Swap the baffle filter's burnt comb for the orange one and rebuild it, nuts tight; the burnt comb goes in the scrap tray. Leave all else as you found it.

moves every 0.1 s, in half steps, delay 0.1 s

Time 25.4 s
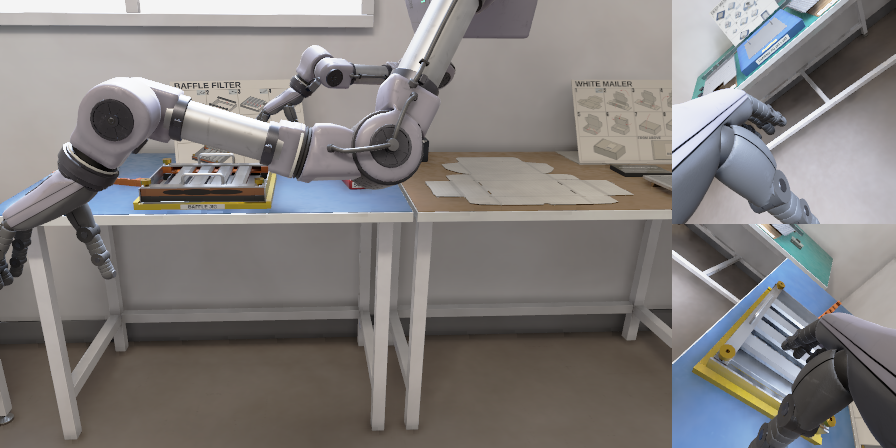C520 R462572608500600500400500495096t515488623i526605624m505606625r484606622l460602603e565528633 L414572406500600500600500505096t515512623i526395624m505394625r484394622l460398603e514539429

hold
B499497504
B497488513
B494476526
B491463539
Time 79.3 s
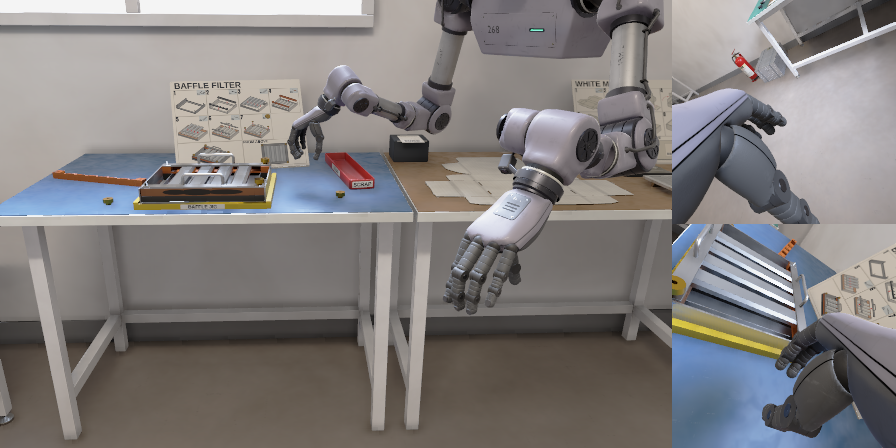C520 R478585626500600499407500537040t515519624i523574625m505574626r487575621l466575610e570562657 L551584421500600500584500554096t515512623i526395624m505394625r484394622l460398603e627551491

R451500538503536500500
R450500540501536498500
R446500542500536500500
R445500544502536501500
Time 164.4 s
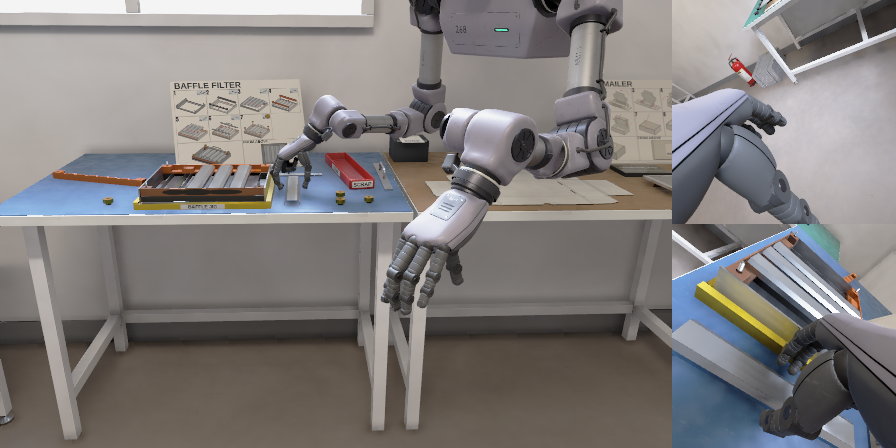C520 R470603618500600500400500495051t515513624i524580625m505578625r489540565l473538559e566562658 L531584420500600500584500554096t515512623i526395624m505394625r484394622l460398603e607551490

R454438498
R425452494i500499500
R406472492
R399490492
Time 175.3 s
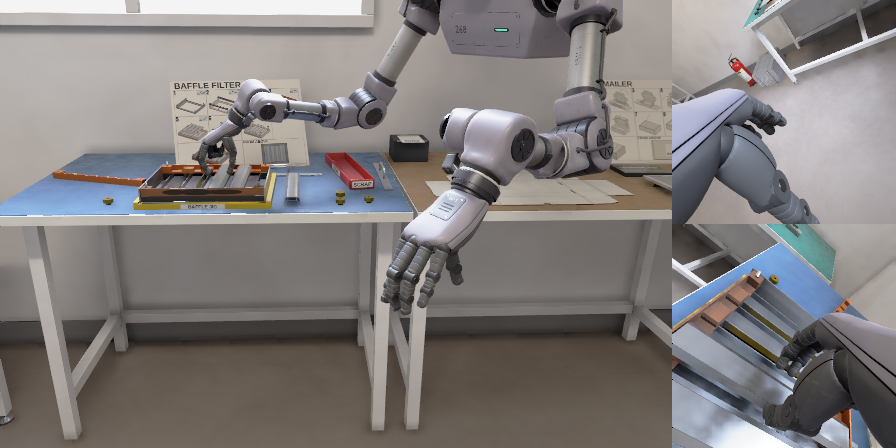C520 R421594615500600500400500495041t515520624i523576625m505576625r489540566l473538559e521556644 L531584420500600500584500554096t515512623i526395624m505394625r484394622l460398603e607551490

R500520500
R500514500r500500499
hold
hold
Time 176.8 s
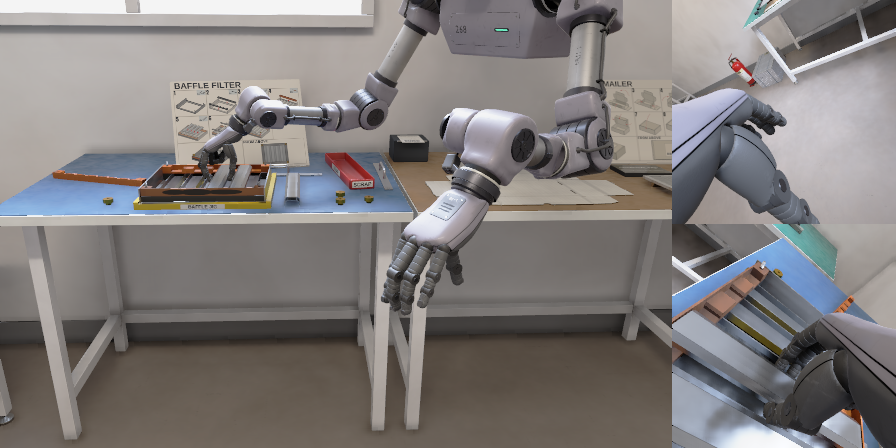C520 R421598615500600500400500495036t515522624i523572625m505572625r489540563l473538557e522556643 L531584420500600500584500554096t515512623i526395624m505394625r484394622l460398603e607551490

R500478500l500500498
R498470499m500494498r500501497l500500498
R510464500
R530456503r500501497l500501498
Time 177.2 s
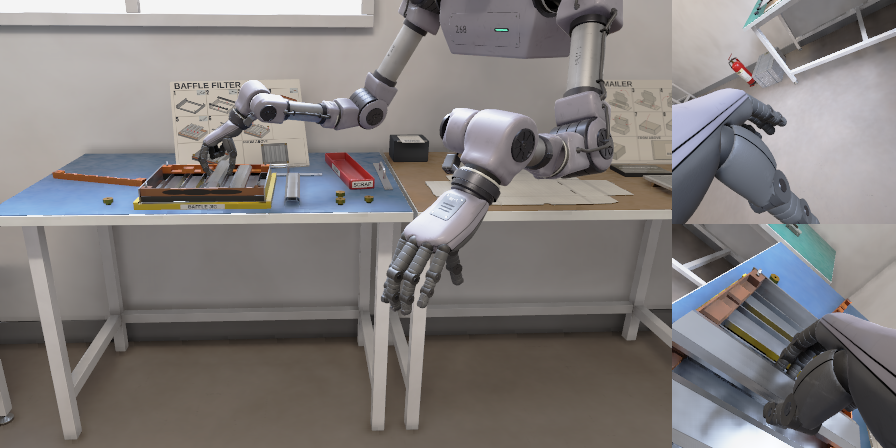C520 R421593615500600500400500495036t515521624i523572626m505572625r488541559l473538555e522556644 L531584420500600500584500554096t515512623i526395624m505394625r484394622l460398603e607551490

R561464506
R585478506
R600492507t501513498r500501499l500501498
R606498509
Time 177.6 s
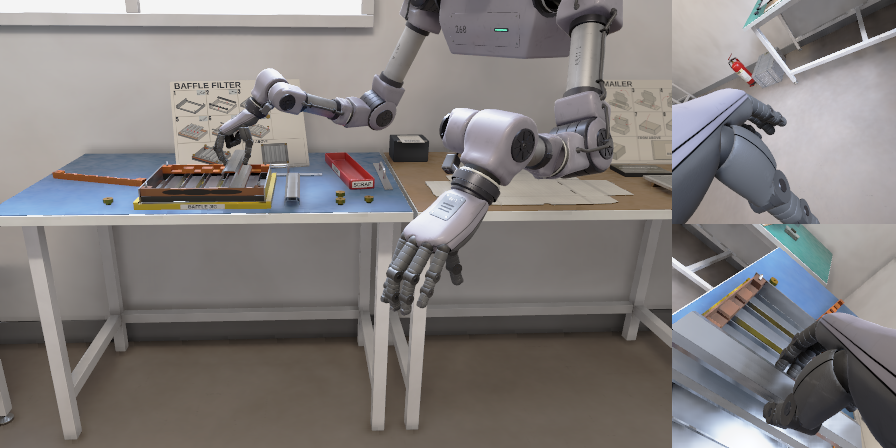C520 R434586616499600501400499495036t515521624i523572626m505572625r488541557l473538553e529558650 L531584420500600500584500554096t515512623i526395624m505394625r484394622l460398603e607551490

R606500509
R604502508
R604504505
R605510506
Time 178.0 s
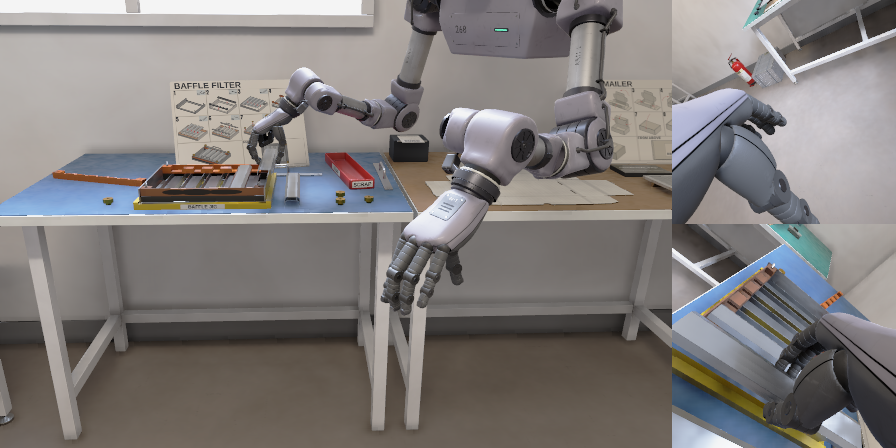C520 R456586617499600501400499495035t515521625i523572626m505572625r488542556l472539551e546561659 L531584420500600500584500554096t515512623i526395624m505394625r484394622l460398603e607551490

R604516508
R601526508
R590542507
R572558504
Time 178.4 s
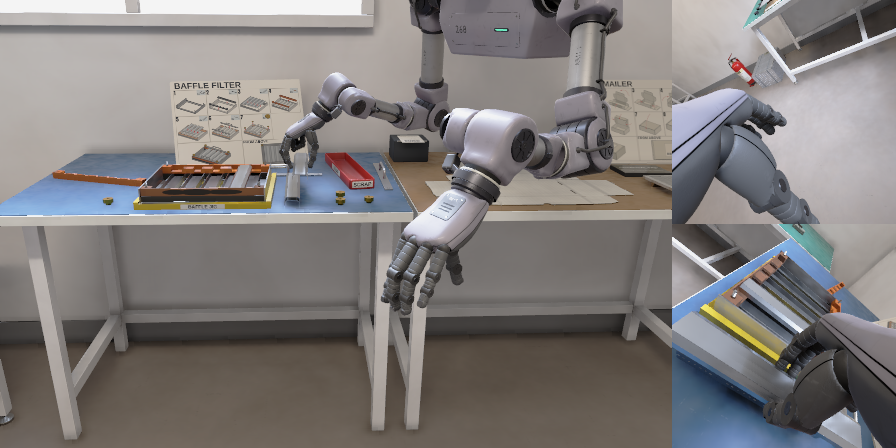C520 R478590619499600501400499495035t515521625i523572626m505572625r488542556l472539551e569561660 L531584420500600500584500554096t515512623i526395624m505394625r484394622l460398603e607551490

R549562502
R526558502
R509548502
R502534501
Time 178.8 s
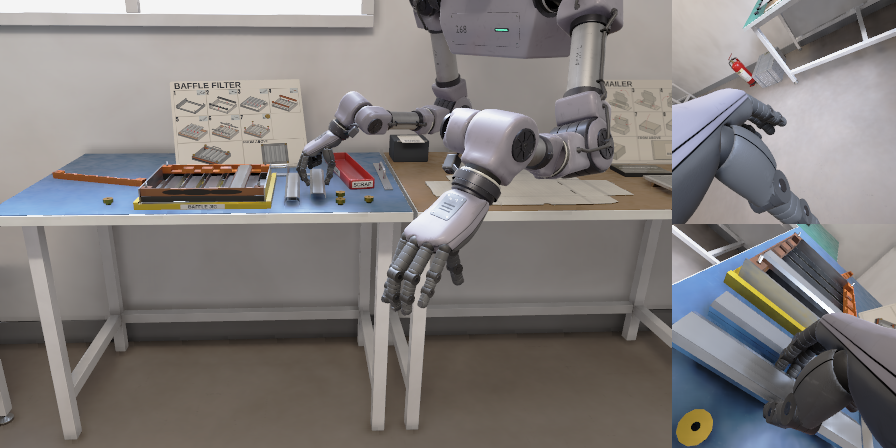C520 R487603619500600501400500495035t515521625i523572626m505572625r488542556l472539551e584559656 L531584420500600500584500554096t515512623i526395624m505394625r484394622l460398603e607551490

R500520500
hold
hold
Rt501509498i500496499m500496499l500501500
Rt500503500i500499500m500499500
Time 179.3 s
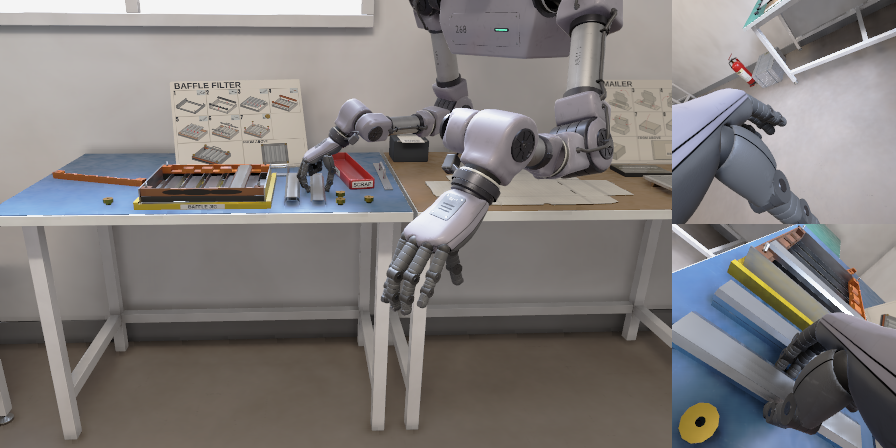C520 R487606619500600500400500495036t515521625i523572626m505572625r488542556l472539551e585559656 L531584420500600500584500554096t515512623i526395624m505394625r484394622l460398603e607551490

Rt500499500i500501500m500501500l500499500
Rl500499500
Rt500499500i500501500m500501500
Rt500499500i500501500
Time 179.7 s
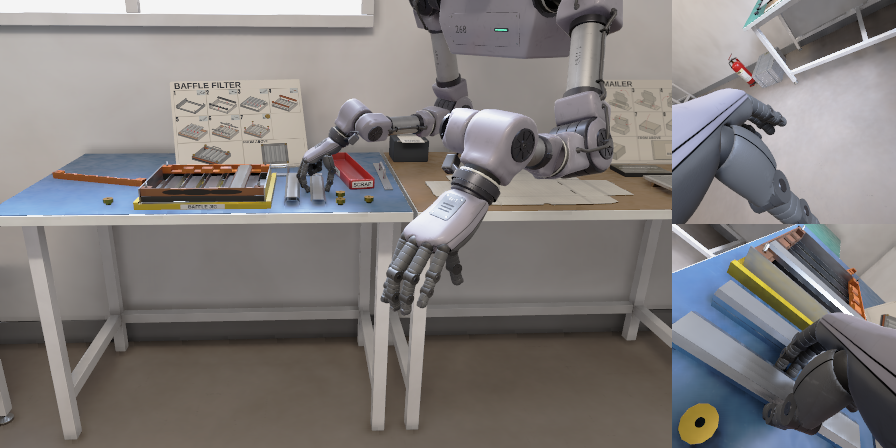C520 R487606619500600500400500495038t515520625i523573626m505573626r488542556l473539551e585559656 L531584420500600500584500554096t515512623i526395624m505394625r484394622l460398603e607551490

Rt500497500i500503500m500503500
Rt500494500i500505500m500506500r500499503l500499502
Rt500495500r500499505l500499505
Rt500498500i500502500m500506500r500498506l500499506
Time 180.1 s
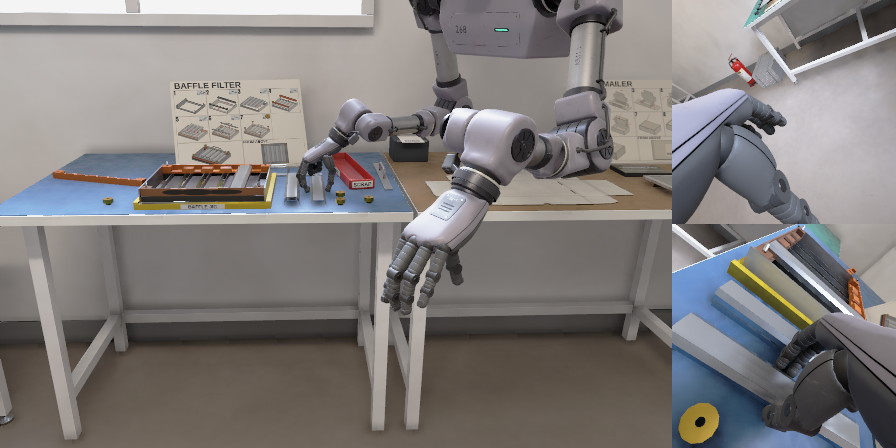C520 R487606619500600500400500495044t515517625i523576626m505575625r488542557l473539552e585559656 L531584420500600500584500554096t515512623i526395624m505394625r484394622l460398603e607551490

R500498500t500501500m500502500r500499506l500499505
R500488500m500499500l500500503
R500476500r500500503l500500502
R493458500m500498500
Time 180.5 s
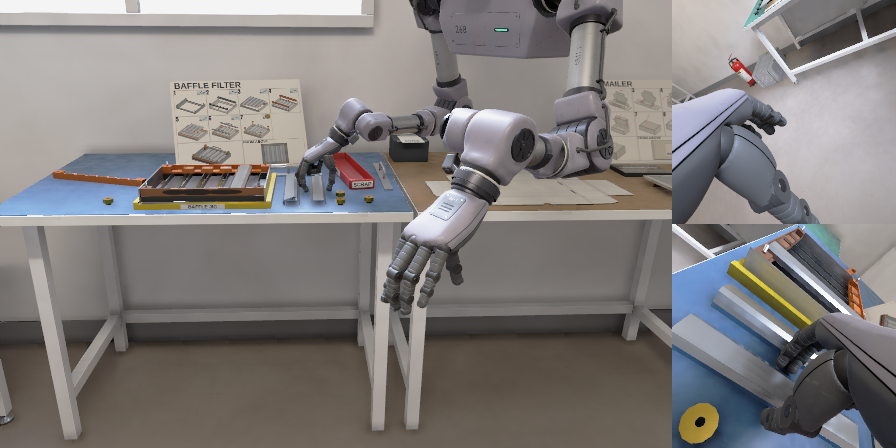C520 R487605619500600500400500495049t515515625i523578626m505580626r489540564l473537558e585559656 L531584420500600500584500554096t515512623i526395624m505394625r484394622l460398603e607551490

R481446498
R455444496
R429452494
R410468493
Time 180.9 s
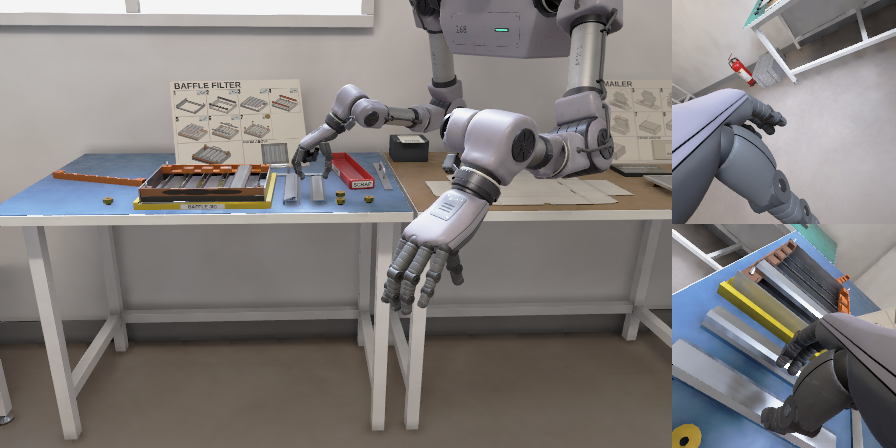C520 R483596619500600500400500495047t515516625i523578626m505578625r489540566l473538559e579560658 L531584420500600500584500554096t515512623i526395624m505394625r484394622l460398603e607551490

R403482492
R400492493
R399496492
R400500493
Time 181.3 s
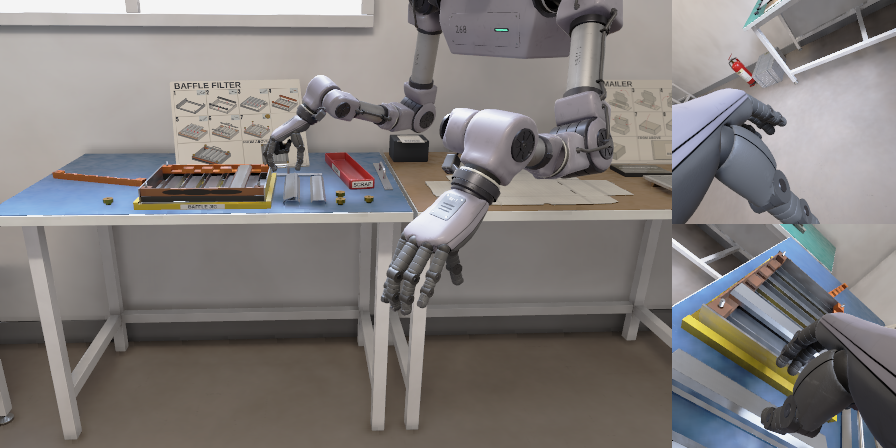C520 R463591618500600500400500495047t515516625i523578626m505578625r489540566l473538559e556561659 L531584420500600500584500554096t515512623i526395624m505394625r484394622l460398603e607551490

R403500492
R413500492
R425500494
R444500495
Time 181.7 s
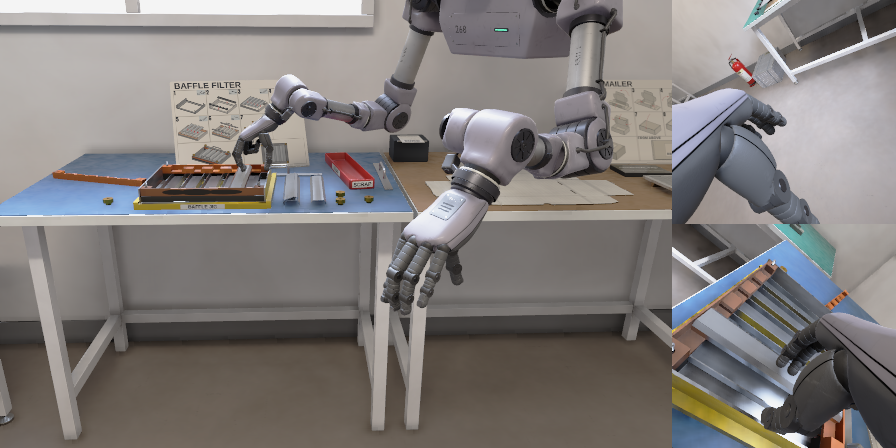C520 R443591616500600500400500495047t515516625i523578626m505578625r489540566l473538559e538560654 L531584420500600500584500554096t515512623i526395624m505394625r484394622l460398603e607551490

R460500497
R481500498
hold
hold
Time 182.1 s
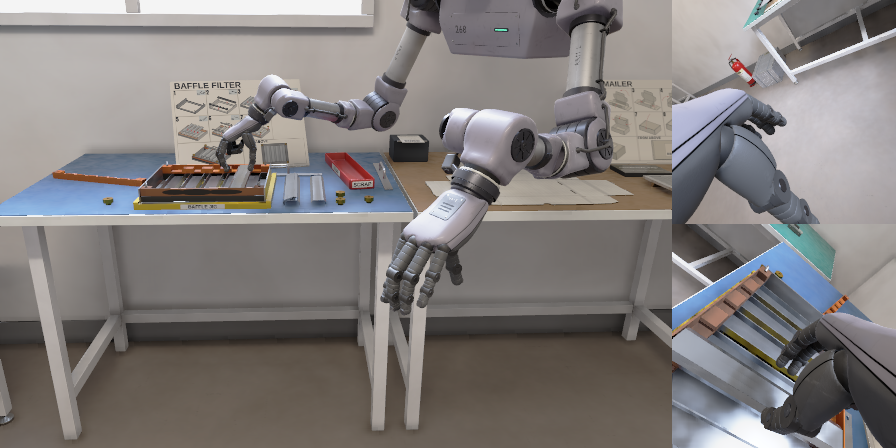C520 R433591616500600500400500495047t515516625i523578626m505578625r489540566l473538559e531559650 L531584420500600500584500554096t515512623i526395624m505394625r484394622l460398603e607551490

hold
hold
hold
R500510500
R501520498
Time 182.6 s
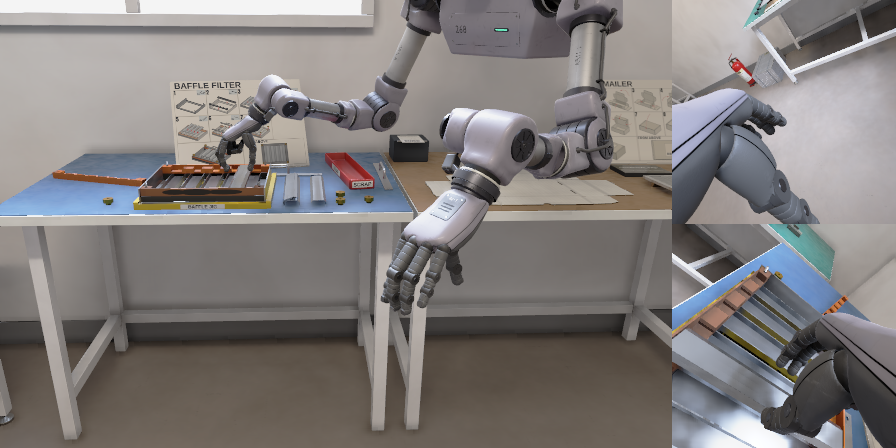C520 R434591616500600500400500495047t515516625i523578626m505578625r489540566l473538559e531559650 L531584420500600500584500554096t515512623i526395624m505394625r484394622l460398603e607551490

R503526500
R502526501
R499522502
R499518502
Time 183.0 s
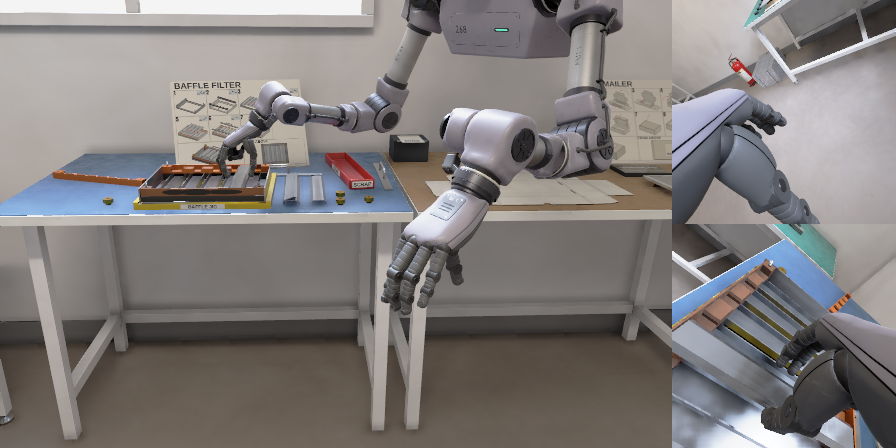C520 R434595615500600500400500495047t515516625i523578626m505578625r489540566l473538559e532559649 L531584420500600500584500554096t515512623i526395624m505394625r484394622l460398603e607551490

R500510500
hold
hold
hold
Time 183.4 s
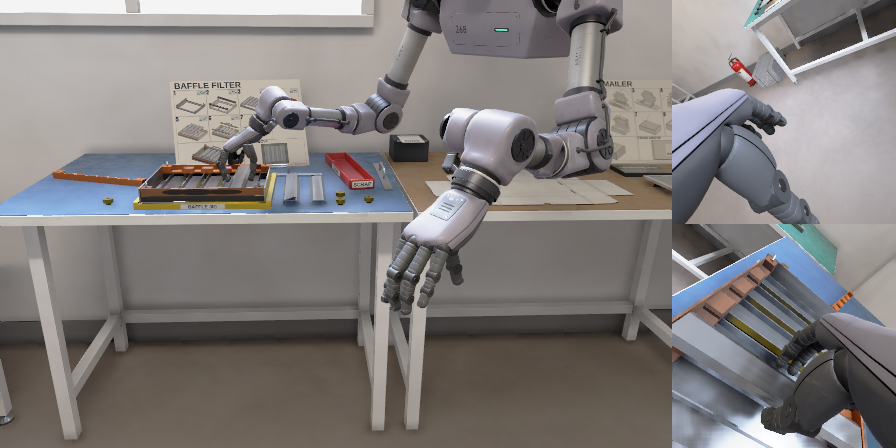C520 R434598616500600500400500495047t515516625i523578626m505578625r489540566l473538559e533560649 L531584420500600500584500554096t515512623i526395624m505394625r484394622l460398603e607551490

Rt500504500i500496500m500496500
Rt500505500i499494500m500495500
Rt500505500m500495500
Rt500505500i499494500m500495500
Rt500500499i499494500m500495500
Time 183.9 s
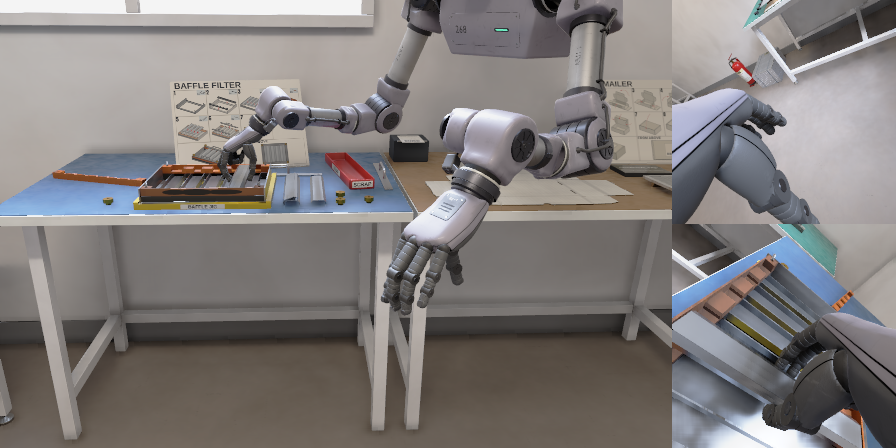C520 R434598616500600500400500495038t515520625i523573626m505573626r489540566l473538559e533560649 L531584420500600500584500554096t515512623i526395624m505394625r484394622l460398603e607551490

Rt500502499i500498499m500499499
Rt501508499i500497499m500498499r500500499l500500499
Rt501515498i500497499m500497499r500500497l500500497
R500494500t501515498i500494499m500495499
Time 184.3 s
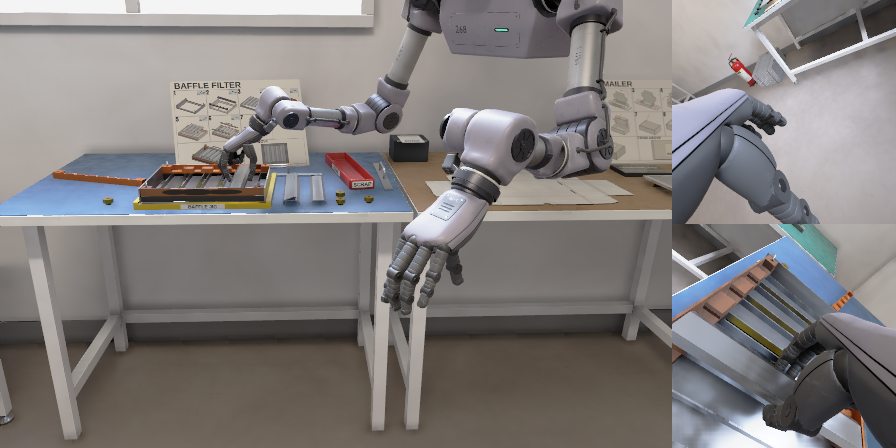C520 R434598616500600500400500495037t515520624i523571625m505572625r489540565l473538559e533560649 L531584420500600500584500554096t515512623i526395624m505394625r484394622l460398603e607551490

R500486500i499493498m500494498r500500497
R498478499m500493498r500500497l500500498
R498472499i499492499l500500498
R507464500r500500497l500500498
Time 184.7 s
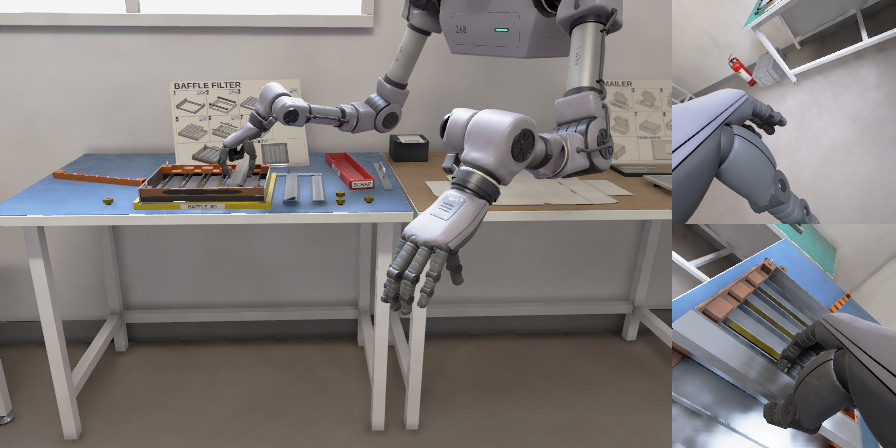C520 R434595615500600500400500495035t515521625i523571625m505572625r489540561l473538556e532560649 L531584420500600500584500554096t515512623i526395624m505394625r484394622l460398603e607551490

R523456502l500501498
R549460504r500501497l500501498
R575478506498500499500
R594492508r500501498l500501498
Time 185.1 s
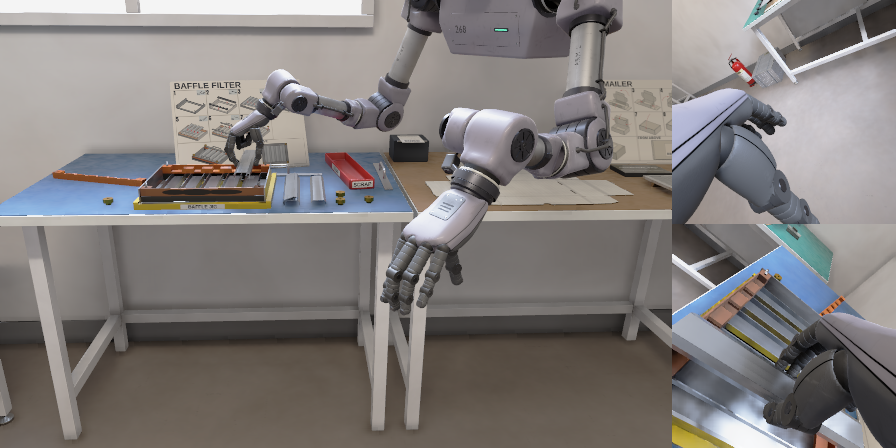C520 R441587616499600500400499495035t515521625i523571626m505571625r488541558l473538553e535559653 L530584420500600500584500554096t515512623i526395624m505394625r484394622l460398603e607551490

R603500510
R604502508
R602502507r500501499l500501499
R600506507
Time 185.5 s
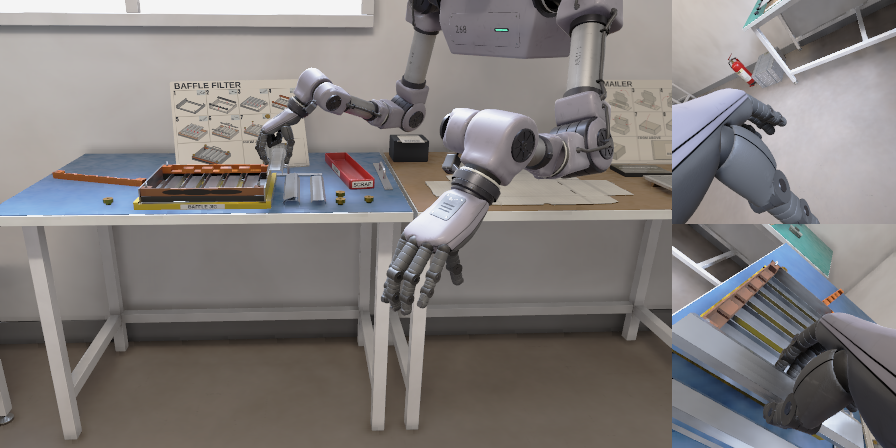C520 R462586618499600500400499495035t515521625i523571626m505571625r488542556l472539551e551561660 L531584420500600500584500554096t515512623i526395624m505394625r484394622l460398603e607551490

R600514507
R590528507
R571540506
R548544503
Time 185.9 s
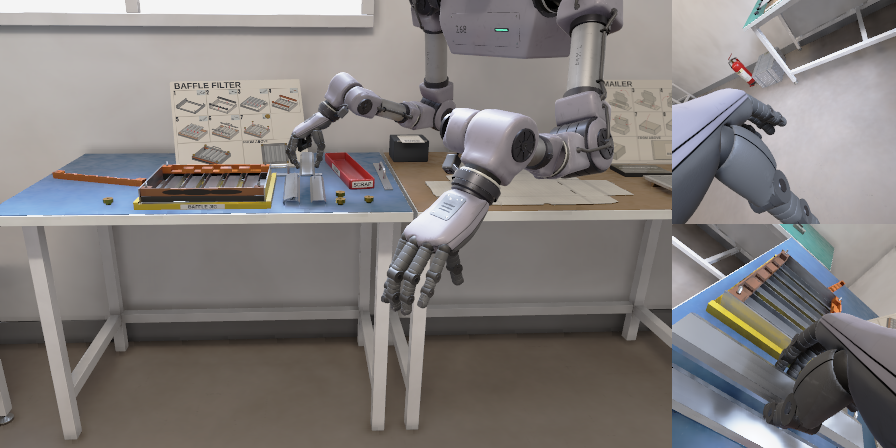C520 R482590619499600500400499495035t515521625i523571626m505571625r488542556l472540551e573560660 L531584420500600500584500554096t515512623i526395624m505394625r484394622l460398603e607551490

R523538502
R507526500
R500512500
hold
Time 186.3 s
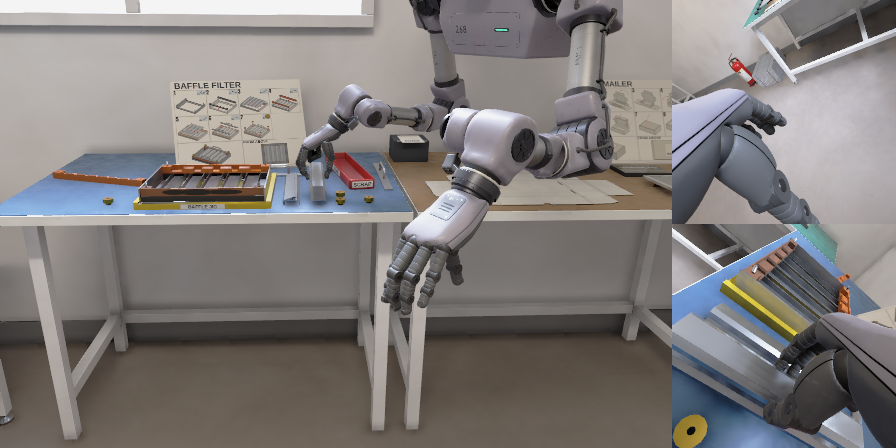C520 R486597619500600500400500495035t515521625i523571626m505571625r488542556l472540551e583559658 L531584420500600500584500554096t515512623i526395624m505394625r484394622l460398603e607551490

R500500500
hold
R500506500
R503516500500500503500
R504524498
R504528498
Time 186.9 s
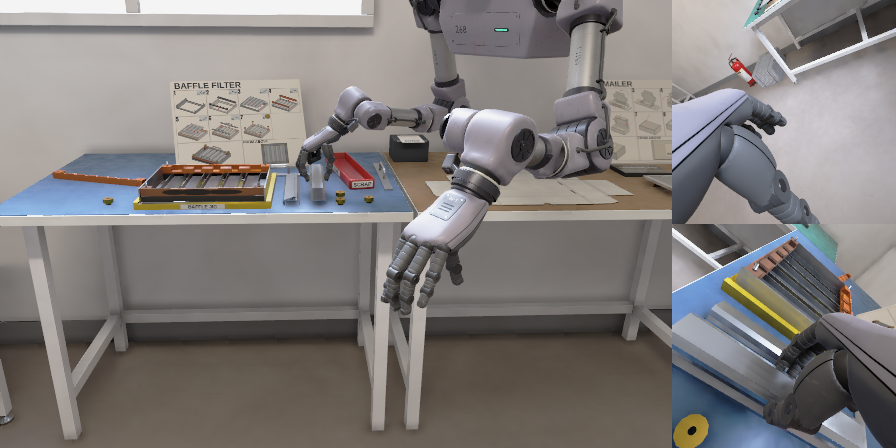C520 R486599619499600500400499495035t515521625i523571626m505571625r488542556l472540551e584559657 L531584420500600500584500554096t515512623i526395624m505394625r484394622l460398603e607551490

R501524498499500502500
R499518502
R500512500
hold
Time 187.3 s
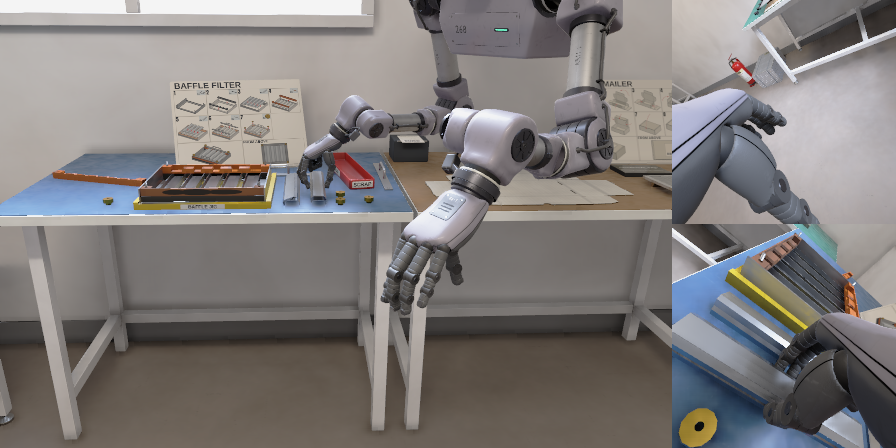C520 R487604619498600500400498495035t515521625i523571626m505571625r488542556l472540551e586559656 L531584420500600500584500554096t515512623i526395624m505394625r484394622l460398603e607551490

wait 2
Rt501507499i500496499m500497499
Rt500501500i500500501m500499500
Rt500499500i500501500m500501500
hold
Rt500499500i500501500m500501500
